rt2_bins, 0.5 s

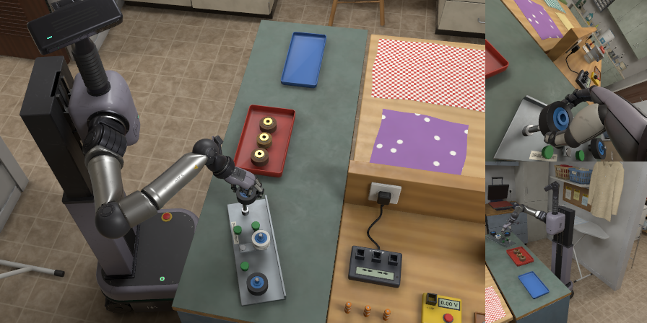R 461 -261 1029, 0 0 -100, 96 -28 0, 51, tips 13 6 105, 20 70 106, 5 71 105, -9 36 48. Base. Camera 528 -1163 2381, -5 60 -80, 100 -1 -7

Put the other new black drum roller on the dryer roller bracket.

0 123 129 118 128 128 125 140 128 128 128 128 128 128 128 128 128 128 128 128 128 128 128
